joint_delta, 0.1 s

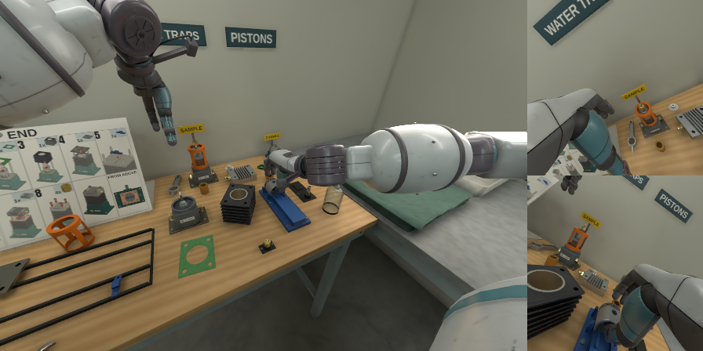R joints -22 94 52 140 26 -65 84, 651 -370 63, 39 -6 -92, 90 -19 39, 54, tips 21 22 153, 30 97 154, 5 97 154. L joints 134 17 -73 93 62 -98 70, 797 -101 251, 0 0 -100, -100 0 0, 119, tips 22 14 152, 30 -130 154, 6 -130 154. Torso joints 269. Base. Camera 254 -51 417, 69 -48 -55, -57 -82 0

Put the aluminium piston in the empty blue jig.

R505497501503507497494525t500482500i500509500m500510500 B500500500
